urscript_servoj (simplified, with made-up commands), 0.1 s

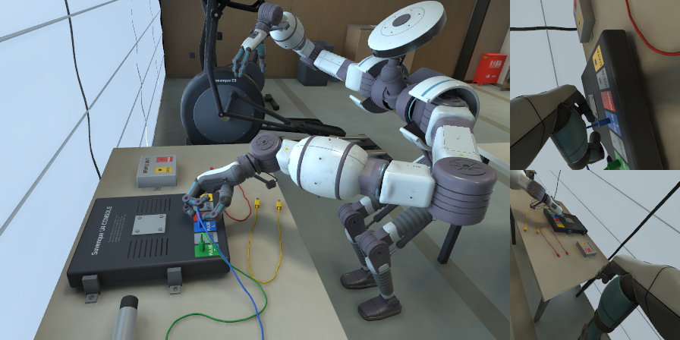R joints 126 82 -57 118 -80 81 -171, 603 -382 290, 0 0 -100, 87 50 0, 119, tips 21 -14 152, 30 130 154, 6 130 154. L joints 126 59 -93 105 28 -57 1, 908 384 100, 54 68 -50, -75 66 9, 10, tips 24 -36 133, 26 -80 135, 9 -54 93. Torso joints 270. Base. Camera 947 1106 635, -22 -85 -48, -97 22 5
right: servoj([2.1997, 1.4331, -0.9992, 2.0648, -1.3945, 1.4209, -2.9796])
right: rq_move(0)
right: set_thumb([0.021, -0.014, 0.152])
right: set_index([0.030, 0.130, 0.154])
right: set_middle([0.006, 0.130, 0.154])
left: servoj([2.1912, 1.0365, -1.6257, 1.8277, 0.4865, -0.9966, 0.0228])
left: rq_move(233)
left: set_thumb([0.024, -0.036, 0.133])
left: set_index([0.026, -0.080, 0.135])
left: set_middle([0.009, -0.054, 0.093])
set_torso([0.270])
set_base([0.000, 0.000, 0.0000])

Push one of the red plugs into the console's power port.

right: set_middle([0.006, 0.130, 0.155])
left: servoj([2.1918, 1.0365, -1.6243, 1.8359, 0.4859, -1.0047, 0.0256])
left: rq_move(234)
left: set_thumb([0.024, -0.037, 0.133])
left: set_middle([0.009, -0.054, 0.092])
set_base([0.000, 0.000, -0.0001])
